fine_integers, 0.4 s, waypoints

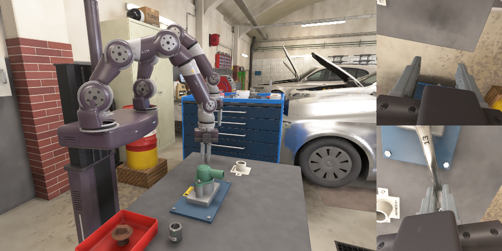R 394 21 90, -3 -1 -100, -98 -22 3, 12. L 389 268 183, 0 0 -100, -99 16 0, 60. Base. Camera 545 -829 433, -25 94 -23, 97 25 -2
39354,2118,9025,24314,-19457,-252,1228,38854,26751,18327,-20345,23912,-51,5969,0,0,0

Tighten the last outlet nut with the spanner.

44252,2347,9025,20471,-23790,22,0,39048,26800,18127,-20364,23934,-6,5969,49,-9,-10
